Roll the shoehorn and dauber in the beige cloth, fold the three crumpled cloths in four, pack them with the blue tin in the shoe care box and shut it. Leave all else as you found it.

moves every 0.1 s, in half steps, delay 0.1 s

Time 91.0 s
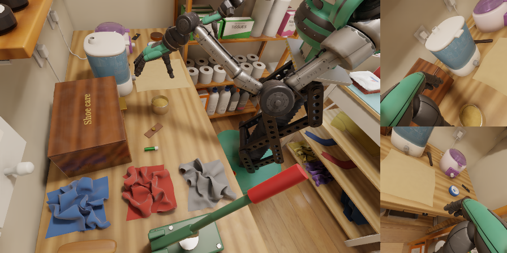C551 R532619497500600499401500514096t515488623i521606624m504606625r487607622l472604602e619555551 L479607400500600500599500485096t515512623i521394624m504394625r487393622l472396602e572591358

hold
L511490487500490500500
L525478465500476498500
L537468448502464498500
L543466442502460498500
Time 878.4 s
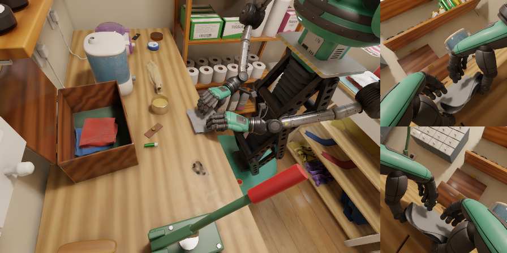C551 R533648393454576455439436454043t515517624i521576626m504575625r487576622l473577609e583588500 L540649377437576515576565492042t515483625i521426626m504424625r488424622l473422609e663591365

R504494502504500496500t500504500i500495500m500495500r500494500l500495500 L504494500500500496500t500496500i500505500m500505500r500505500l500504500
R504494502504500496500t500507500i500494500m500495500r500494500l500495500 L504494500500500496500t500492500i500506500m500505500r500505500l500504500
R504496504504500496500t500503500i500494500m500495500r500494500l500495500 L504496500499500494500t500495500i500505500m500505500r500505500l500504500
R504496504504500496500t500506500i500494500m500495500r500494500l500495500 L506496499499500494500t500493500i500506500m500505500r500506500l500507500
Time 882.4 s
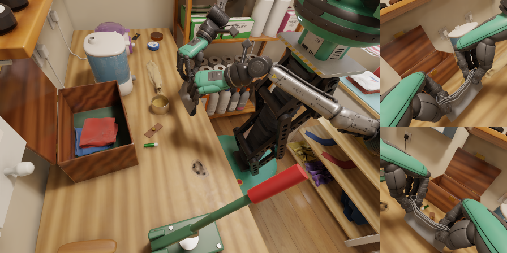C551 R506601393499595470418482446001t516536625i522551626m504552626r487547622l472549609e549559503 L513602374483595524598518497000t516463625i523447627m504448626r487453621l472451610e613569311

R430426501 L433426492
R454454502 L457452494
L482478496
hold
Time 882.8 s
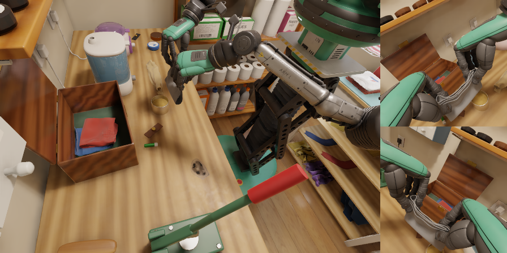C551 R496590392499595470418482446001t516536625i522551626m504552626r487547622l472549609e545554501 L503590373484596525598518496000t516462625i523447627m504448626r487453621l472451610e605566313

hold
hold
hold
L498500496
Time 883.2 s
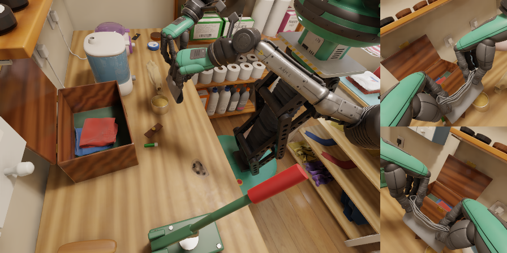C551 R496589392499595470418482446001t516536625i522551626m504552626r487547622l472549609e545554501 L503590373483595525598518497000t516462625i523447627m504448626r487453621l472451610e605566313

hold
hold
R496500504
hold
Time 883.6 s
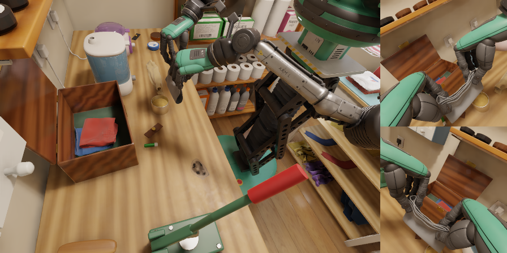C551 R496589392499595470418482446001t516536625i522551626m504552626r487547622l472549609e545554501 L503590373484595525598518497000t516462625i523447627m504448626r487453621l472451610e605566313

hold
hold
hold
hold
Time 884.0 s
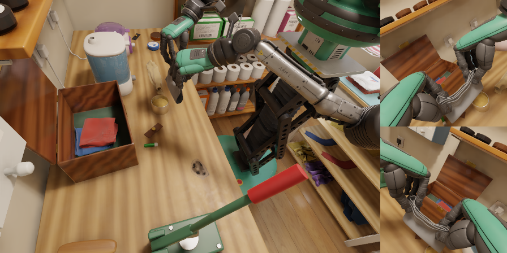C551 R496589392499595470418482446001t516536625i522551626m504552626r487547622l472549609e545554501 L503590373484595525598518497000t516462625i523447627m504448626r487453621l472451610e605566313

hold
hold
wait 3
R496500504e498504502 Le498504498
Re496508502 L500498496e496510496
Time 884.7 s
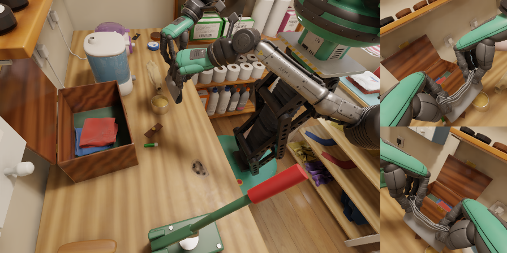C551 R496589392499595470418482446001t516536625i522551626m504552626r487547622l472549609e545554501 L503590373483595525598518497000t516463625i523447627m504448626r487453621l472451610e605566313

Re494516503 L500498496e494518497
Re494518503 Le492522497
R494496505e492522503 Le489524495
Re490524501 Le487526495
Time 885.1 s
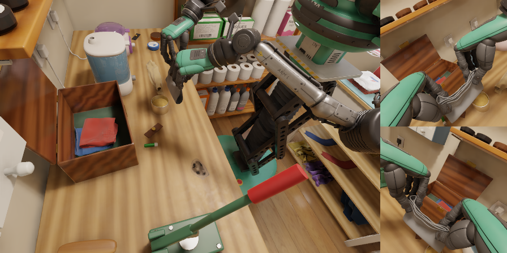C551 R496589392499595470418482446001t516536625i522551626m504552626r487547622l472549609e544558501 L503590373483595525598518497000t516462625i523447627m504448626r487453621l472451610e603570313

Re490528501 Le485530495
Re490528501 Le484532496
Re488528501 Le484532496
Re488528499 Le482532496
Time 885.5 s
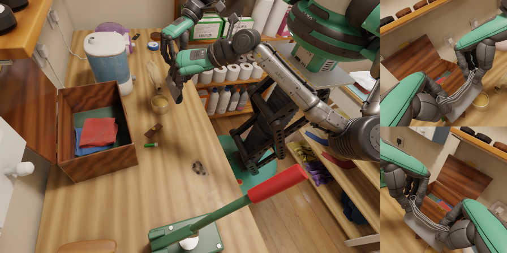C551 R496589392499595470418482446001t516536625i522551626m504552626r487547622l472549609e541564500 L503590373483595525598518497000t516462625i523447627m504448626r487453621l472451610e600576312

Re488528499 Le482530496
Re488528499 Le482530496
Re488526497 Le482528496
R494498505e488524497 Le484526498
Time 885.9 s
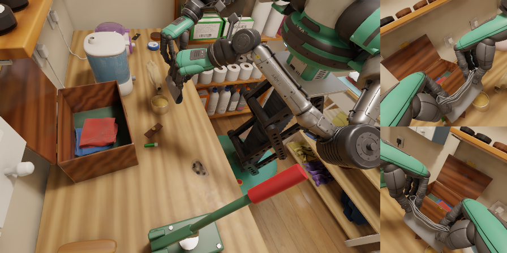C551 R496589392499595470418482446001t516536625i522551626m504552626r487547622l472549609e539570500 L503590373483595525598518497000t516462625i523447627m504448626r487453621l472451610e597583311

Re490520499 Le486522497
Re492516499 L500496498e488518497
R496498504 L500498498e492514499
R496500504 Le496508498
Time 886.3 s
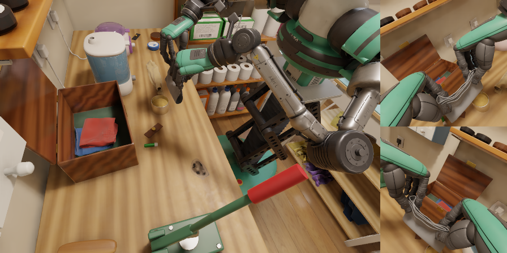C551 R496589392499595470418482446001t516536625i522551626m504552626r487547622l472549609e537573499 L503590373483596525598518497000t516462625i523447627m504448626r487453621l472451610e594587311

hold
hold
hold
hold
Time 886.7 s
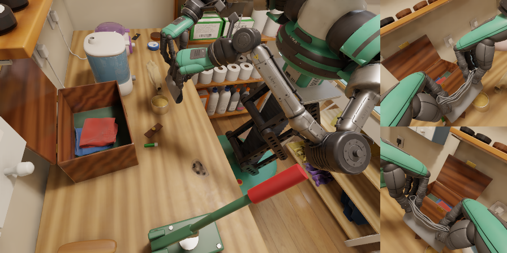C551 R496589392499595470418482446001t516536625i522551626m504552626r487547622l472549609e537574499 L503590373483596525598518497000t516462625i523447627m504448626r487453621l472451610e594587311

hold
B502500501
B507500502
B515500504
B523500506
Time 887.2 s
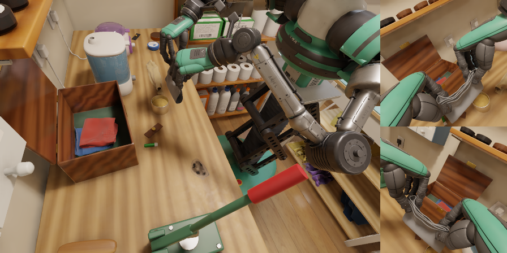C551 R494589391499595470418482445001t516536625i522551626m504552626r487547622l472549609e534574498 L502589372483595524598518497000t516462625i523447627m504448626r487453621l472451610e592587310

B530499509
B535499510
B538500511
B539500511
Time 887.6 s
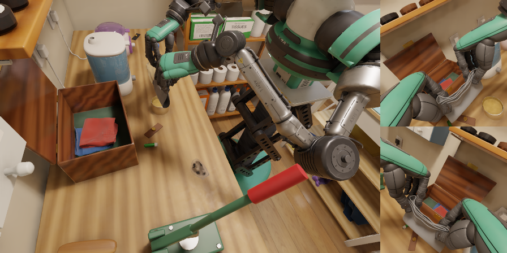C551 R481589384500595470420482443001t516536625i522551626m504552626r487547622l472549609e519574492 L489590365483596524598518500000t516462625i523447627m504448626r487453621l472451610e582587306

B538500511
B535499510
B531500509
B524500507
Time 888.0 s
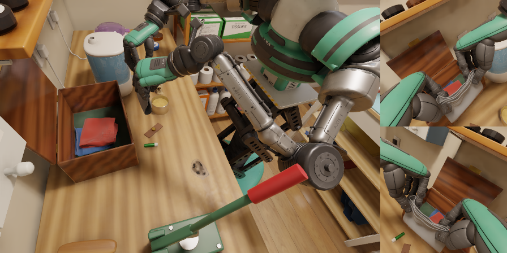C551 R468590376501596470421482441001t516536625i522551626m504552626r487547622l472549609e503574486 L477590357482596524598518502000t516462625i523447627m504448626r487453621l472451610e571587301

B517500504
hold
hold
hold
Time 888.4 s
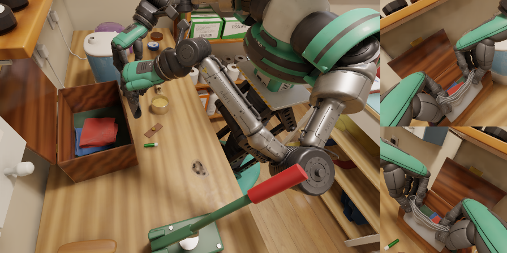C551 R464590374501596470422482440001t516536625i522551626m504552626r487547622l472549609e499574483 L473590355482596524598518503000t516462625i523447627m504448626r487453621l472451610e568587299

hold
hold
L495502494
hold
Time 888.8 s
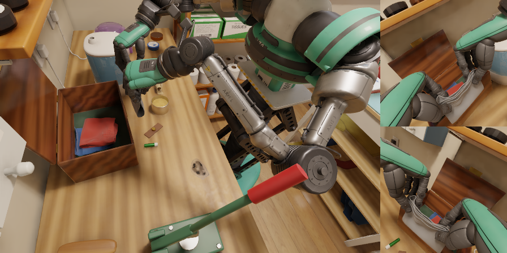C551 R465589374501595470422482440001t516536625i522551626m504552626r487547622l472549609e499574484 L473590355482596523598518503000t516462625i523447627m504448626r487453621l472451610e568587299

hold
hold
hold
hold
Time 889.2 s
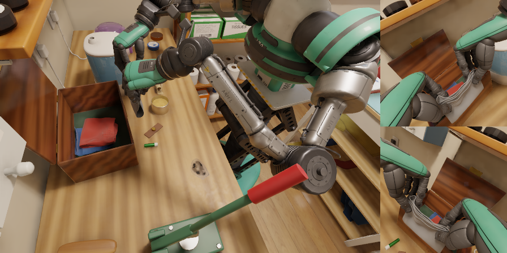C551 R465589374501595470422482440001t516536625i522551626m504552626r487547622l472549609e499574484 L474590355482596523598518503000t516462625i523447627m504448626r487453621l472451610e568587299

R500500500500500500500 L500500500
hold
Rt503534485
hold
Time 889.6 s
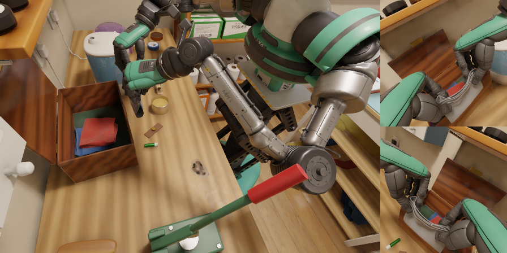C551 R465589374501595470422482440001t516536626i522551626m504552626r487547622l472549609e499574484 L474590355482596523598518503000t516462625i523447627m504448626r487453621l472451610e568587299

hold
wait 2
R474498504500498500500 L478498502500498500500
R453498509 L458496506500496500500
R437498512500496500500 L445494509500494500500
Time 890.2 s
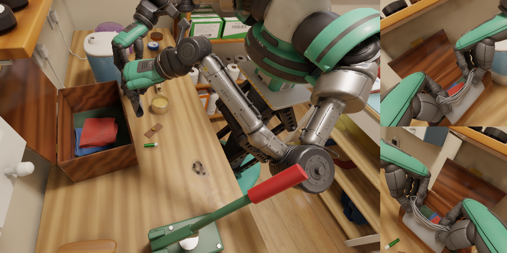C551 R462589375502595470423482439001t516536626i522551626m504552626r487547622l472549609e499573483 L470590356482596523598518504000t516462625i523447627m504448626r487453621l472451610e565586301

R435500510500496502500 L444496507500494500500
R438500500 L443498495500496502500
R441502488 L444502483
R442504481500500502500 L445502475498500504500
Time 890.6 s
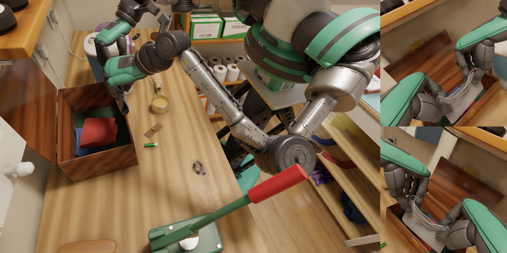C551 R450589374502595470424482437001t516536626i522551626m504552626r487547622l472549609e497573480 L459590356481596523598518507000t516462625i523447627m504448626r487453621l472451610e558585306

R440508480500500504500 L443506473498500504500
R436522478499502508500 L437520474499500506500
R430538479497502510500 L433536472497498508500
R427548477497502510500 L431546470495498511500
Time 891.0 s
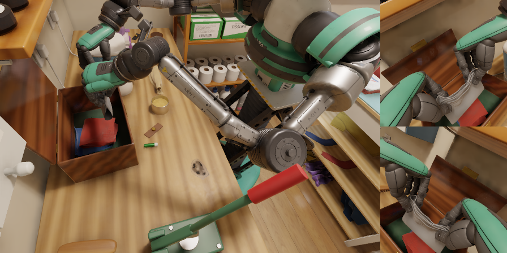C551 R438593369499595469425478437001t516536626i522551626m504552626r487547622l472549609e496574472 L447594351478595522598521507000t516462625i523447627m504448626r487453621l472451610e554585309

R429550477497502510500e496508460 L433548470495500513500
R436550480497502510500 L439550474497500510500
R444550483497502510500 L448550477497500510500
R448552485497500508500 L450548479497498508500
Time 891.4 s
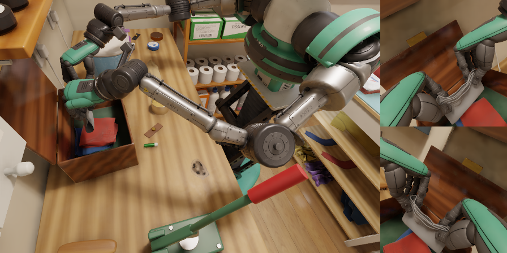C551 R425603364493594467426473438001t516536626i522551626m504552626r487547622l472549609e495576464 L435604346472594520596527506000t516462625i523447627m504448626r487453621l472451610e551586314

R452550486497500508500 L454548480497498508500
R463544491 L466542483
R475536494500502504500 L479536488498500504500
R484532498 L487530493
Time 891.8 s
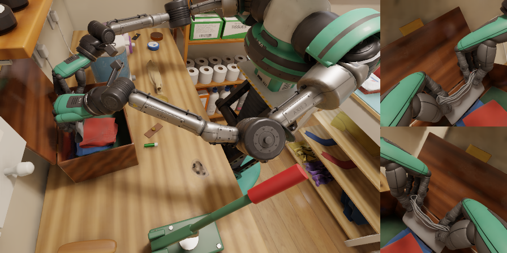C551 R418611361490593465427469439001t516536626i522551626m504552626r487547622l472549609e496578457 L427612343469593518595530506000t516462625i523447627m504448626r487453621l472451610e548587318

R488530501 L489530495
R492530503 L494528497
R494526503502502500500 L498526498500500498500e498500502
R498526504502500498500 L500524498
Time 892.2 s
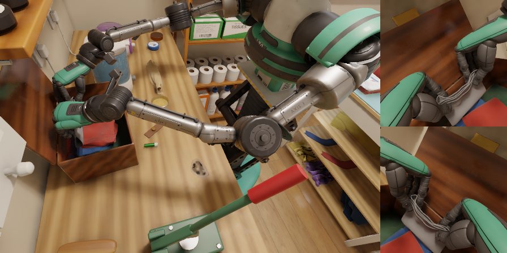C551 R417617361490593465427469439001t516536626i522551626m504552626r487547622l472549609e497580454 L426617343469593518595530506000t516462625i523447627m504448626r487453621l472451610e547587320

R498524504502500498500 L502522498500500498500
R498516504 L502516500
R498508504
hold
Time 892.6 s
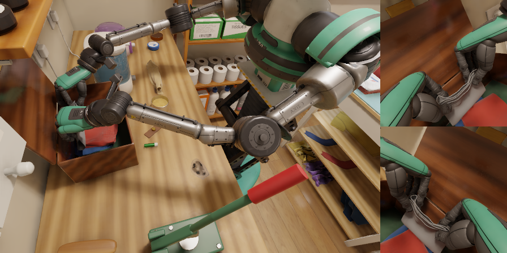C551 R417620361491593465427470438001t516536626i522551626m504552626r487547622l472549609e497581453 L426620343470594518595529506000t516462625i523447627m504448626r487453621l472451610e547588320

hold
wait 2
R498510504502502498500 L502510498500500498500
R498518504504502496500 L502518500502500496500
R501522506 L504522500502500496500
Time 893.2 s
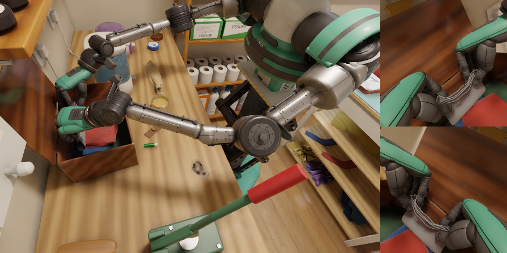C551 R417621361492594466426472439001t516536626i522551626m504552626r487547622l472549609e497581453 L426622343471594519596528506000t516462625i523447627m504448626r487453621l472451610e547588320

R505520508504500496500 L506520501502500496500
R511520509505500489500 L512520503503500490500
R513520511507500485500 L516520504507500485500
R513520511507500485500 L516518504507500485500
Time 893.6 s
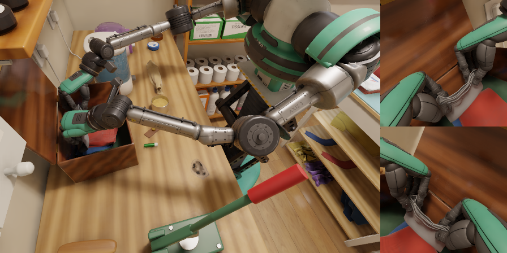C551 R419625362498595468425478438001t516536626i522551626m504552626r487547622l472549609e498581452 L429626344477595522597522507000t516462625i523447627m504448626r487453621l472451610e547588321

R511518509507500487500 L515516505505500485500
R511516509507502487500 L512516503503500488500
R511516509507502487500 L512516503505500487500
R513524511508500483500 L516522504506500483500
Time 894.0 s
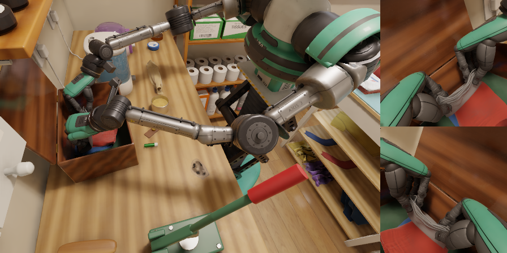C551 R422628363507596472423487437001t516536626i522551626m504552626r487547622l472549609e498581451 L432629345486596525599513507000t516462625i523447627m504448626r487453621l472451610e547588322

R515528513508500481500 L519526506508500479500
R513526511508500483500 L515526505506500481500
R509522509507502487500 L510522503505500487500
R507518507505502489500 L508518503503500490500
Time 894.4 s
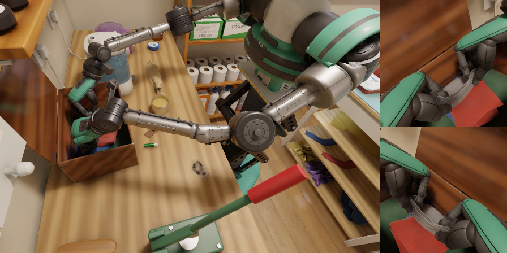C551 R426633364518595476423499437001t516536626i522551626m504552626r487547622l472549609e498581448 L435634346497596529600501508000t516462625i523447627m504448626r487453621l472451610e545588324

R507518507505500491500 L510516503503500492500
L506510501501500494500
hold
hold
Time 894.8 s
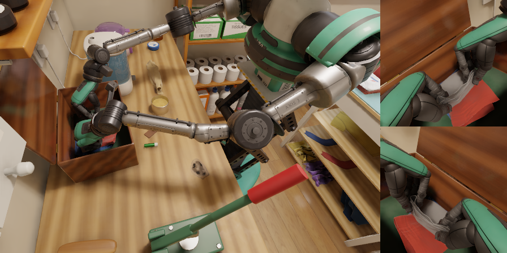C551 R427635365522595478423503437001t516536626i522551626m504552626r487547622l472549609e498581446 L436636347501595531600496508000t516462625i523447627m504448626r487453621l472451610e544587325

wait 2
R501502506502502498500t502531487i497483493m500492496r500501500l500501500 L504502500500500498500t502471487i497518493m501507496r500498501l500499500
R505504506504502496500t501518493i498495498m500498497r500506500l499506500 L506504499502500496500t501483493i497508496m500501498r500493501l500496500
R505504508504500496500t499503498i499505499m500506499r500508500l499512501 L508504501502500496500t500499498i500497499m500494499r500492500l500489500
R507504507504500496500t499504499i499502500m500502500r500506500l500505500 L508504501502500496500t500499499i504501499m500499500l500493500
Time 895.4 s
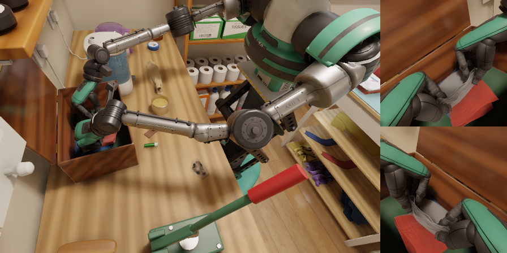C551 R428636365523595479422505437002t516536625i521552626m504553625r487550621l472552609e498581446 L437636347503595531600495508001t516461625i518445627m504446625r487449622l472449610e544587325

R509504507503500494500t499498499i500507498m500506500r500508500l500506500 L508502503501500494500t498505500i503496498m500494500r500492500l500495499
R511504505503500494500t499490499i500513498m500510500r500512500l501508499 L510502503503500494500t498512500i502491498m500490500r500491500l501492500
R511502505503500492500t499486499i500516497m500511500r500512500l500509500 L511502505503500494500t498515500i501486498m500489500r500491500l501491500
R513502505503500494500t500491500i500509500l500508500 L513502505503500494500t500509500i500491500r500491500l500492500
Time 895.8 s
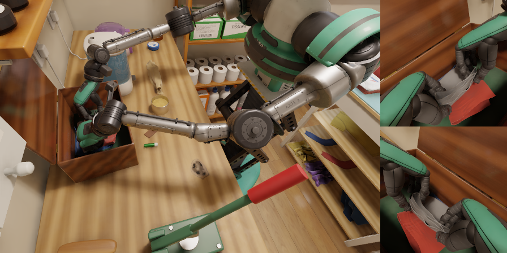C551 R429636366527594481423509437016t515532624i521563625m504562625r487562621l472562609e498581446 L439637347506594533599491508016t515469624i522438624m504438625r487439621l473438609e544588325

R513502505503500494500i500502501l500506500 L511500507503500494500t500503500i499497501l499494500
R511502505503500494500t500501501i500498502 L511500505503500492500t501499500
R508500503501502492500i500498501 L511500505503500492500
R508496503501500494500t500501500 L508498503501500494500i500501500l500499500
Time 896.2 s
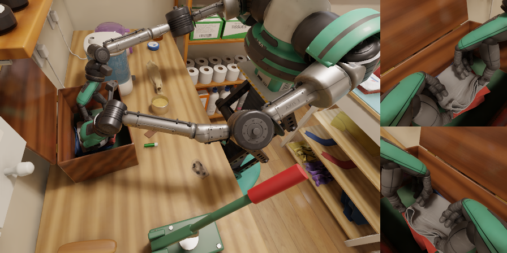C551 R432637367531593483423514437027t515526625i521569626m504567626r487567621l472570609e498581446 L441637348511593535599485507027t515474624i521432625m504433625r487432622l472431609e544587325

R508488503502500496500 L508490503
R508476503 L508478503
R506464503498500502500e493488527 L506462501498500502500
R504452502497500508500 L504450502497500508500
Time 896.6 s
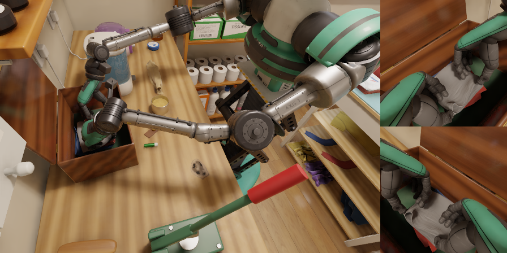C551 R433634368534593483424516438026t515526624i521568626m504567626r487567621l472570609e497580449 L443635349513593535598484508026t515474624i521433625m504433625r487432622l472430609e545587323

R500434500494500517500 L500432500494500517500
R498426498492500521500 L500426500492500521500
R498444498494500517500 L498444500494500517500
hold
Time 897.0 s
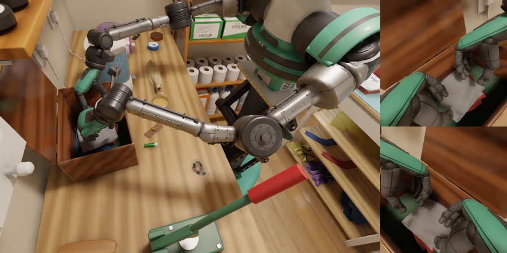C551 R433621368523595479422505437026t515526624i521568626m504567626r487567621l472570609e496578457 L442621349502595531600495508026t515474624i521433625m504433625r487432622l472430609e548587318

R500498500
hold
L500500500
R506480503496500504500 L508478501499502506500e508494483
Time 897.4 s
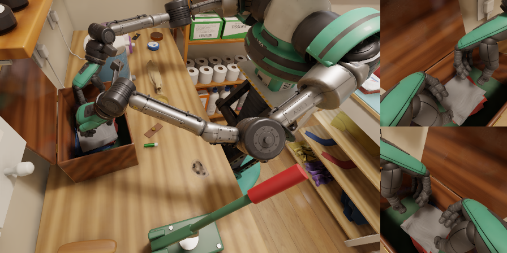C551 R432620368522595479422503437026t515526624i521568626m504567626r487567621l472570609e496578458 L442621349501595531600497508026t515474624i521433625m504433625r487432622l472430609e548587318

R513444511493500515500 L518442502494500517500
R528428521496500524500t500495500i500505500m500505500r500506500l500505500 L536428503486502519500t500505500i500495500m500495500r500495500l500495500
R549442529506498526500t500489500i500510500m500511500r500511500l500510500 L561444504479508514500
R566464536516498525500t500489500i500511500m500511500r500511500l500511500 L577466505473512507500
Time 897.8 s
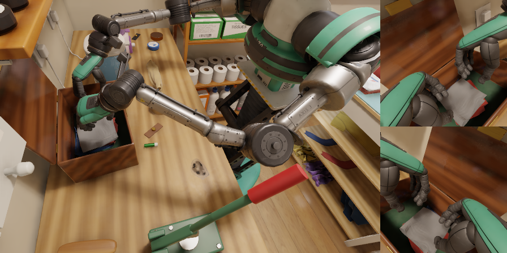C551 R436610370510597476422493437031t515524624i521570626m504570626r487571621l472573609e496576469 L446611349492597524600507507031t515476624i521430625m504430625r487430622l472428609e554586310

R568472538518498522500 L581474504470512505500
R555480531516500517500e504484544 L565482504476510502500
R530490517509500509500 L534490501
L510496499496502498500
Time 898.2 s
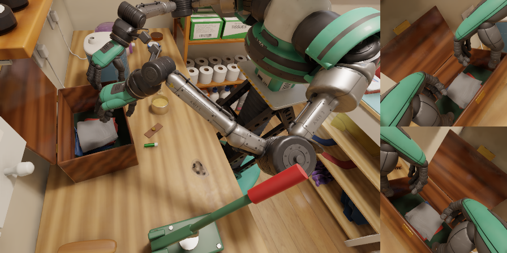C551 R447605377497599487424489436049t515515624i521579626m504579626r487579621l472582609e497574478 L461606349489599508599511498036t515479624i521428625m504428625r487427622l472426609e561586304

hold
R498502498 L498500500
hold
hold
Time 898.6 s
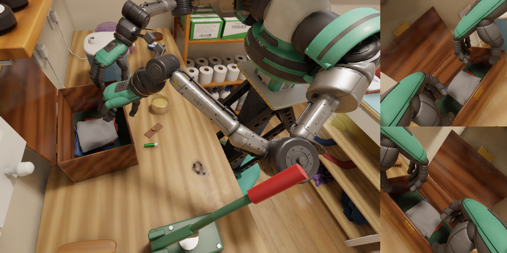C551 R447605378496599488424489436050t515515624i521579626m504579626r487579621l472582609e497574478 L461606349490599507599510498036t515479624i521428625m504428625r487427622l472426609e561586304

hold
R502498500 L500498502
hold
hold
